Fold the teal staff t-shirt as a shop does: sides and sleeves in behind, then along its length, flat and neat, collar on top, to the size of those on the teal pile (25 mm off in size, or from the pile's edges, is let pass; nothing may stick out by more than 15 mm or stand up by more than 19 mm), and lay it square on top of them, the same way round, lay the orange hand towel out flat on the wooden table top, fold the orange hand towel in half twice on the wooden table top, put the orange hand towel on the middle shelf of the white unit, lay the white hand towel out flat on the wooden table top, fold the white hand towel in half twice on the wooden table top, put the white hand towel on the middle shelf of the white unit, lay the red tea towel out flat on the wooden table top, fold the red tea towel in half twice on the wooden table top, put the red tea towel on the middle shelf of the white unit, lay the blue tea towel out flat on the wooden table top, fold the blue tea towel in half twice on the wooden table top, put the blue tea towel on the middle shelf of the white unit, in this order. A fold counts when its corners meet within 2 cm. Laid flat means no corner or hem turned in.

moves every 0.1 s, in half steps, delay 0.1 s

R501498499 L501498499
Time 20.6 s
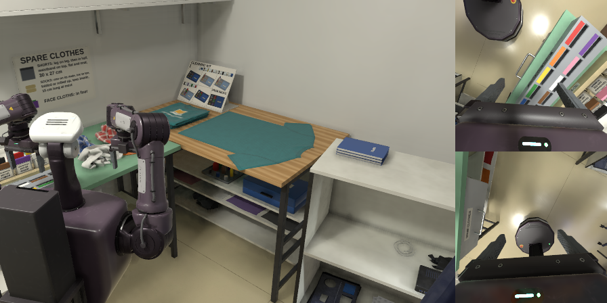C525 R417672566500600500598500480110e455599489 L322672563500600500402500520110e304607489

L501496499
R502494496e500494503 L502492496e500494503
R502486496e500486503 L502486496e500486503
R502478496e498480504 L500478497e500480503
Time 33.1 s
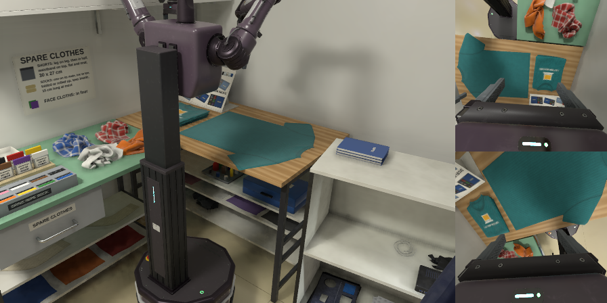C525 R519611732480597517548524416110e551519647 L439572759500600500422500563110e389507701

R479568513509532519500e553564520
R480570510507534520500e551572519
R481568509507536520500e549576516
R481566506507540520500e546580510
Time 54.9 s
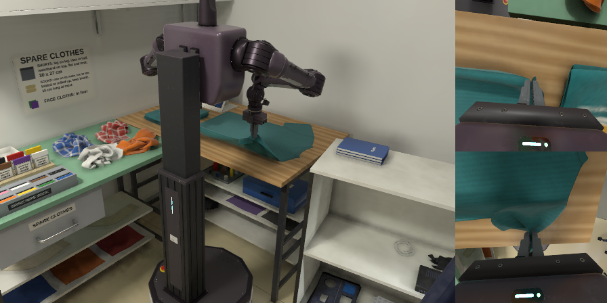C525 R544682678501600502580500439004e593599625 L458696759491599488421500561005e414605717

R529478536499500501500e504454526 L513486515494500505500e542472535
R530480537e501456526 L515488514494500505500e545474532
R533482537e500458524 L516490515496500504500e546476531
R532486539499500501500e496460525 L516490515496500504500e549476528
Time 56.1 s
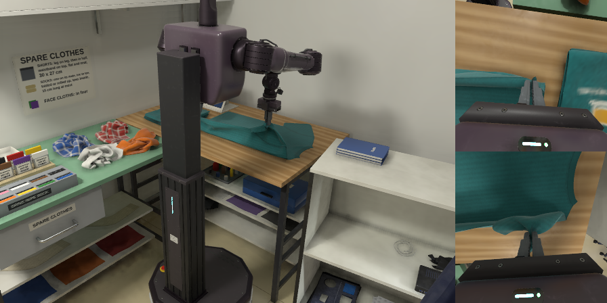C525 R560676699500600499580500440004e591584637 L466693769482596478421499561005e440594730

hold
hold
hold
hold
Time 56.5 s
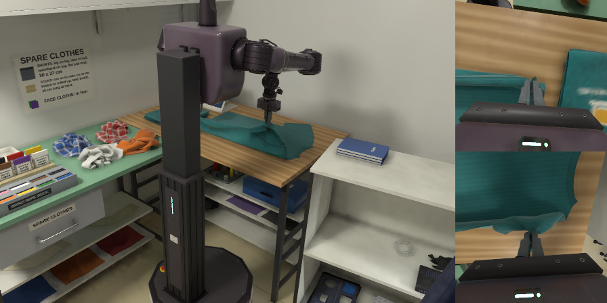C525 R560676699500600499580500439004e591584636 L466692769483596478421500561005e440594730

R500500494
hold
hold
hold
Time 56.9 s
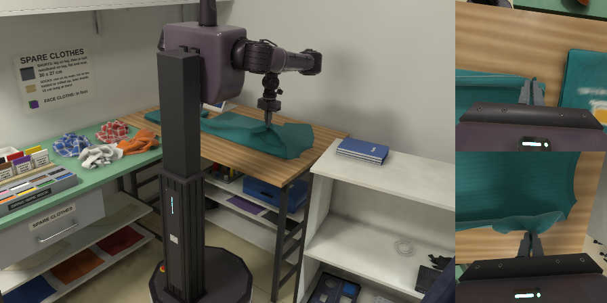C525 R560677699500600499580500439004e591584636 L466692769483596478421500561005e440594730

hold
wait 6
R500498494 L499498493 B501500500
R499498490 L496498490 B503501500
R498498489 L497498487 B504502500
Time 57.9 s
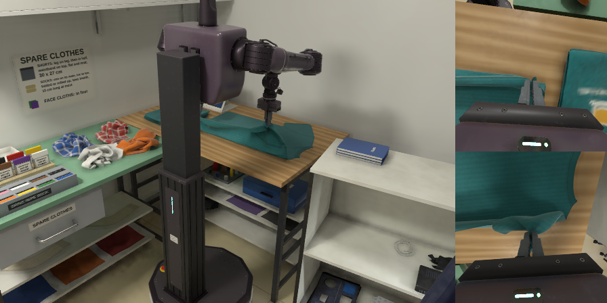C525 R560676698500600500580500439004e591584636 L466692769483596478421499561005e439594731

R497500487 L495498486 B505502500
R495500483 L494498484 B506503500
R496498480 L493496480 B508503500
R494498478 L493498477 B509503500
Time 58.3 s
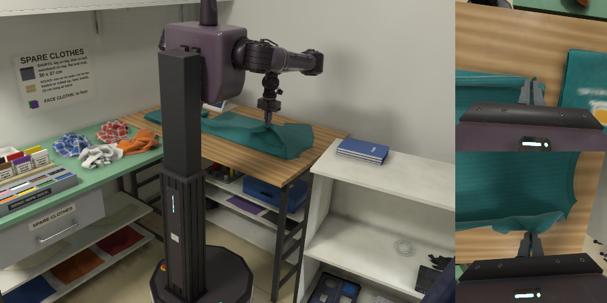C525 R560676698500600500580500439004e593584637 L466692769483596478421499561005e436593733

R493498477 L493498474 B510504500
R493498474 L493496474 B511505499
R492498473 L492498473 B512505499
R490500471 L489500470 B513505500
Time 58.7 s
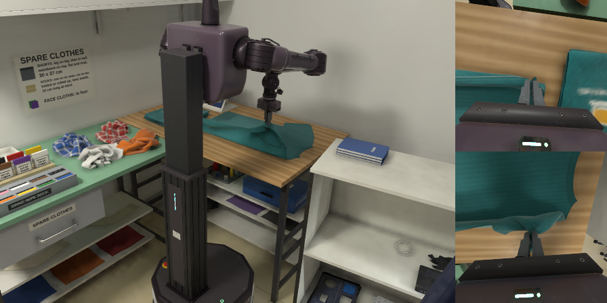C525 R560676698500600500579500439004e597585639 L466693769482596478421499561005e432593737

R492500470 L491498468 B514505500
R491498468 L491496468 B514505500
R492498467 L492496467 B514506500
R491498465 L491498465 B515506500
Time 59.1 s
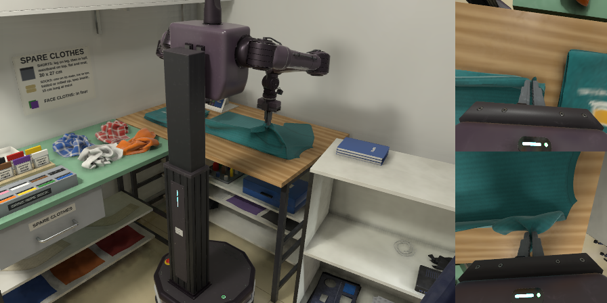C525 R560676698500600500580500439004e601585642 L466692769483596478421499561005e428592742

R488500465 L488500465 B515506499
R488500465 L488498465 B515506499
R491500465 L489498464 B515506500
R491498465 L488498465 B515506500
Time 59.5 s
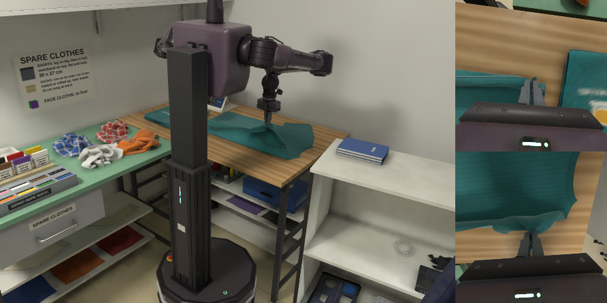C525 R559677698500600500579500439004e605586645 L465693768482596478421499561005e424591747

R489498467 L489498467500498500500 B515506500
R491498468e506498489 L489498467 B515506500
R491500468e506498489 L491498468 B514506500
R492500470e505498490 L492498470 B513505499
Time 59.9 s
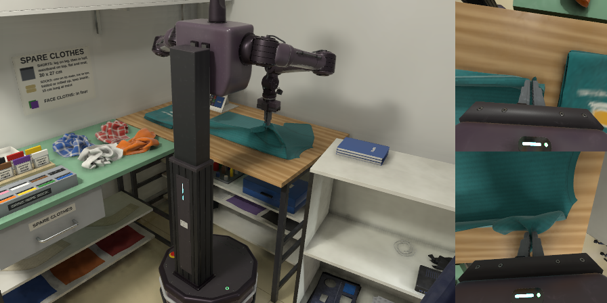C525 R559677698500600500579500439004e609586649 L465693769483596478421499561005e422590751

R492500470 L490498471 B513505499
R492498473 L490496471 B512505500
R493498474 L493498474 B511505500
R493498477 L493498477 B510504500
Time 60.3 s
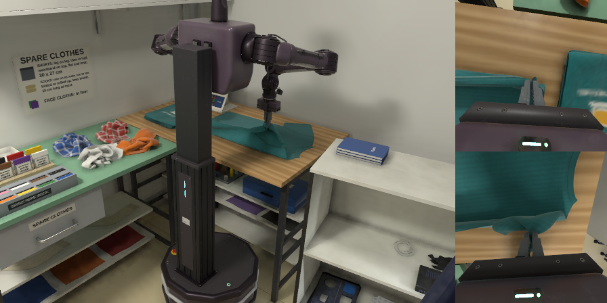C525 R559676698500600500579500439004e612587651 L465693769483596478421499561005e420589755

R491500478 L494498478 B509503500
R494500481 L494498481 B508503500
R495498483 L495498483 B507503500
R498498486 L497498487 B505502500
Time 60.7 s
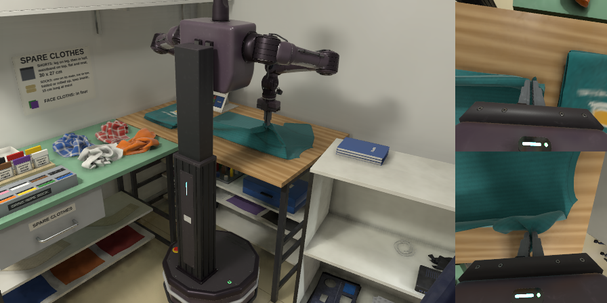C525 R559676698500600500579500439004e613587654 L465692769483596478421499561005e419588758

R498500489 L496498490 B504501500
L498498491
Re500508497
hold
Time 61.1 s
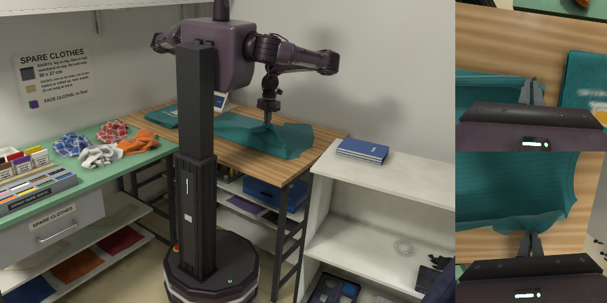C525 R559677698500600499579500439004e614588654 L465693768483596478421499561005e419588759

hold
R500498497
hold
L500498497
hold
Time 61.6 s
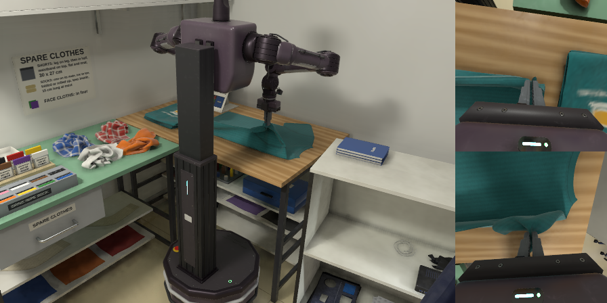C525 R559676698500600499579500439004e614588654 L465692768483596478421499561005e419588759

hold
R505500506 L503498503
R512500516499500501500e499486511 L507498507
R520500528497500503500e499472520 L512500513
R528502537496500504500e497480518 L514500519
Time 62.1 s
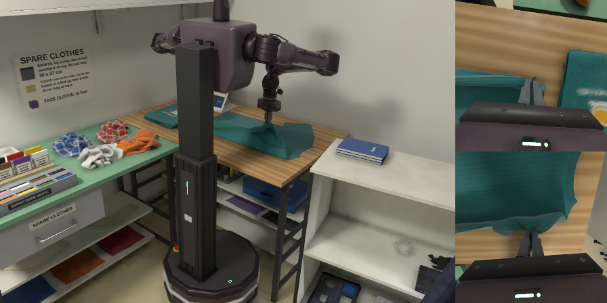C525 R562677702499600498579500439004e614585656 L466693770483596478421499561005e421589760

R529506539496500504500e495494515 L514500519
R528506537496500504500e493498517 L515500516499500501500
R529508536497500503500e492498518 L515504516497500503500
R529512536499500501500 L515506516497500503500
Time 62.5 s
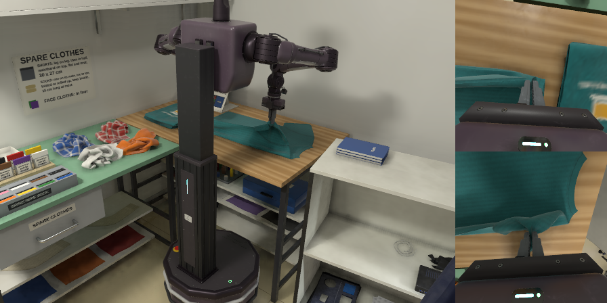C525 R567678710496600495579500439004e612584659 L469693774482596477421500561005e426591762

R531516534499500501500 L513506515496500504500e537506515
R529518533497500503500 L513508515496500504500e542504517
R528520531497500503500 L513508515496500504500e542508514
R525522531497500503500 L513510512496500504500e547512514
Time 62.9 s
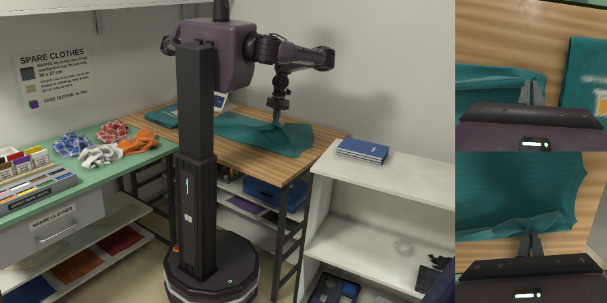C525 R575683719494599492579500439004e610585664 L473696779479594473421500561005e433593765

R525526528 L512512511496500504500e550512514
R525530528499500501500 L512514513496500504500e552510513
R524532527497500503500 L511516512496500504500e555512510
R523534525497500503500 L511516509496500504500e556512509
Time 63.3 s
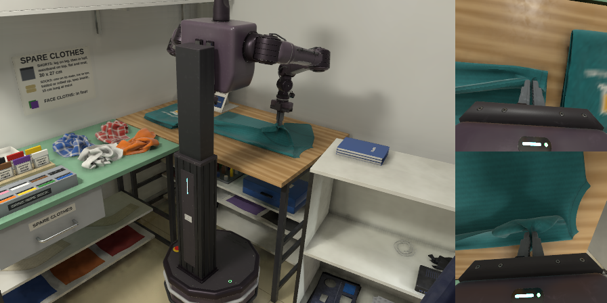C525 R580689726492599490579500439004e605588670 L475699782476592469421500561005e443595767

R520536522497500503500 L509518508494500505500e562514507
R516538518497500503500 L509518508494500505500e565516504
R515540516497500503500 L507520505496500504500e562518501
R512544513497500503500 L505522503496500504500e563520495
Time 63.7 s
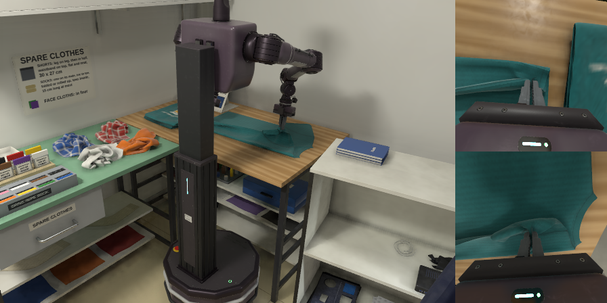C525 R583697731490599487579500439004e598593676 L477703784473590465421500561005e455597768

R509546508497500503500 L503524503494500505500e573522489
R507546505 L503522500496500504500e576524489
R504538502499500501500 L503518500497500503500e566522484
R501526499 L500512497497500503500e555522483
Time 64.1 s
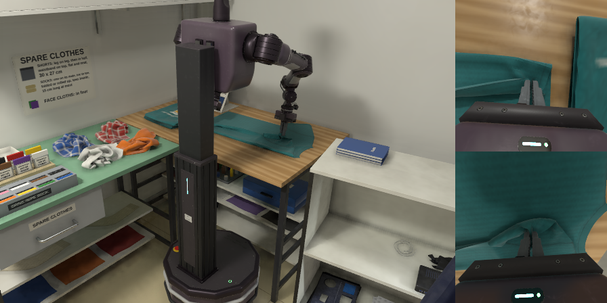C525 R585709733487598484579501439004e588599682 L478709786470587461420500561005e468601765

R500510497
L499498496
hold
hold
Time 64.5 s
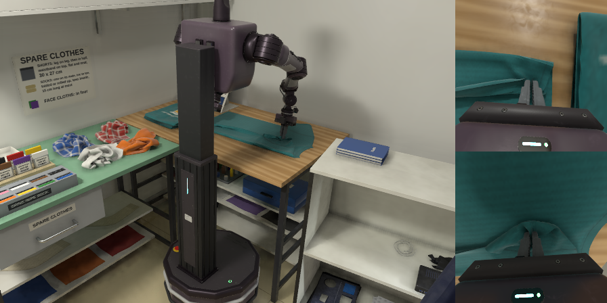C525 R586710733487598484579501439004e586600683 L478710786470587460420500561005e471603764

hold
hold
L498496491
R498496494
hold
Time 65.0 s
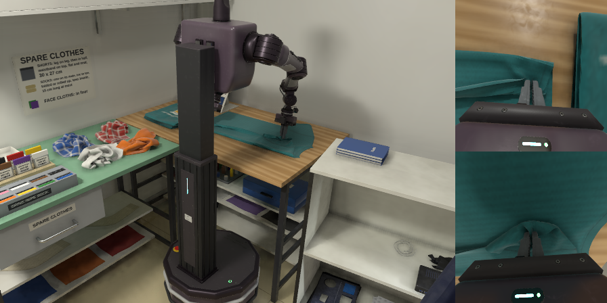C525 R585710733487598484579500439004e586600683 L478710786470587460421500561005e470603765

L499496493
hold
hold
R499496493 L498496494
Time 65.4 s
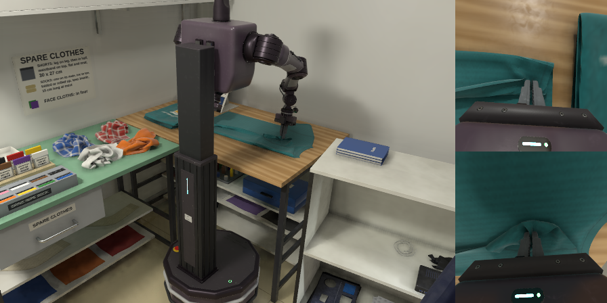C525 R585710733487598484579500439004e586600683 L478710786470587460421500561005e470602765

R496490490 L495490491
R494480487 L494482487
R488468481499500501500 L490472482499500501500e482474513
R484460476 L487468479e481468517
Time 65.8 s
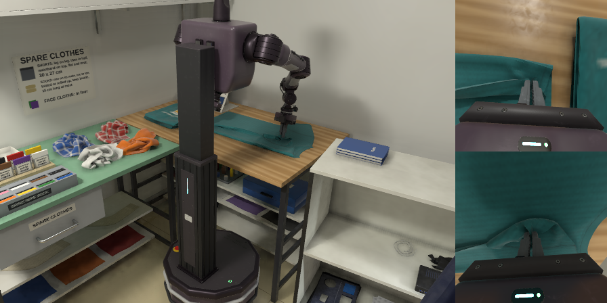C525 R584706731487598484579500439004e592597680 L477707784469586460421500561005e465599767

R484456476 L487470479499500501500e479470513
R483458472 L486472478497500503500e487476509
R482462473 L487476479e490478506
R480466472 L487478479499500501500e487482506
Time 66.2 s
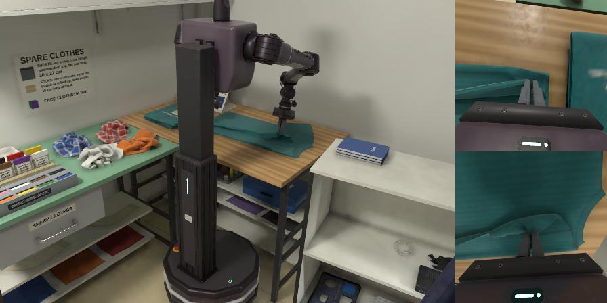C525 R580696726487598484579500439004e600593674 L474701780468585459421500561005e459592770

R478464469 L486480481499500501500e490486506
R477464465 L483484478497500503500e493488504
R474466462500500500500e522476483 L484486476497500503500e493488501
R473468460e518472487 L484486476497500503500e491490502
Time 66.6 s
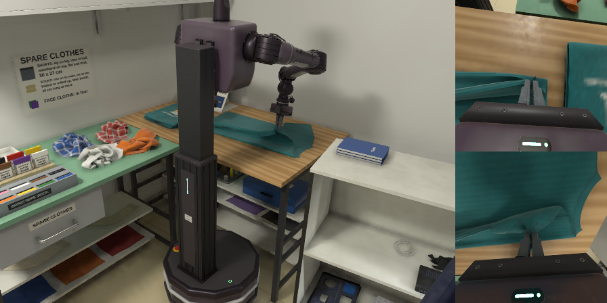C525 R574689719487598484579500439004e606589669 L471698776467584457421500561005e454588771

R475474466e513482488 L487490482e496494501
R482484473 L490494485497500503500
R495498488497500503500 L495498494496500504500
R505512503494500505500 L501506499496500504500
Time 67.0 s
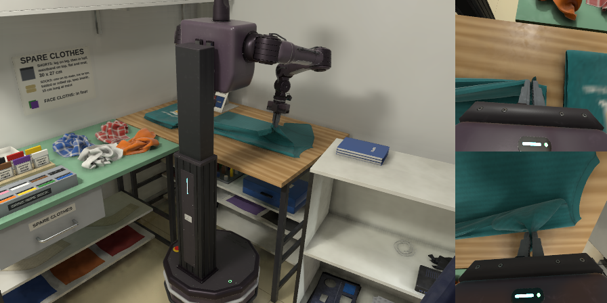C525 R572687715486598483579500439004e608586666 L469697774465582455421500561005e454587771

R513528515491500505500 L506514500496500504500
R519538521491500505500 L507518505496500504500e551522495
R518542524493500507500 L507520507496500504500e563524492
R517544519494500505500 L505520506496500504500e560530487
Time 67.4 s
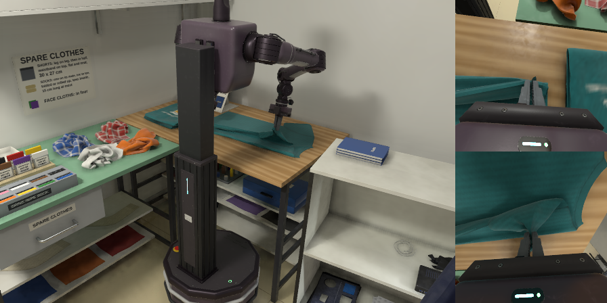C525 R575694720482596477579500439004e602591673 L470702776463579452421500561005e463591770

R515542514496500504500 L505520503497500503500e555536483
R512540511496500504500 L505520503499500501500e552538480
R509540510496500504500 L504522502497500503500e556542469
R508540509496500504500 L504522502e559546467
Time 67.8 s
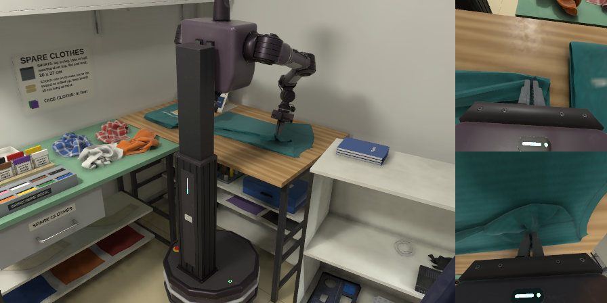C525 R578705724478594472579500439004e591597681 L471708777461577449421500561005e473599766

R508532506496500504500 L506518500e547542469
R504520504 L504512499e536532474
R500508500 Le524520484
Le515508492
